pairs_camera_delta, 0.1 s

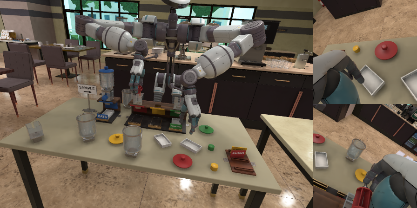R -113 -97 1036, -6 92 39, -24 37 -90, 73, tips 21 11 154, 30 110 154, 6 100 154. L 161 116 912, -18 84 51, -45 -53 71, 48, tips 22 -11 153, 21 -105 155, 9 -54 92. Base. Camera 1316, 6 -91 -41

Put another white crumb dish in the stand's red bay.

R: position x=+0 y=+0 z=+0 rotation rx=+0.3 ry=-0.2 rz=+0.1 grip=-14 thumb thumb_x=+2 thumb_y=+16 thumb_z=-1 index index_x=+0 index_y=-16 index_z=-1 middle middle_x=+0 middle_y=+0 middle_z=+0 | L: position x=+13 y=+9 z=-18 rotation rx=-1.5 ry=+10.4 rz=+9.8 grip=+1 thumb thumb_x=+0 thumb_y=+0 thumb_z=+0 index index_x=+0 index_y=+1 index_z=+0 middle middle_x=+0 middle_y=+0 middle_z=+0 | base forward=+0 left=+0 turn_left=+0.0
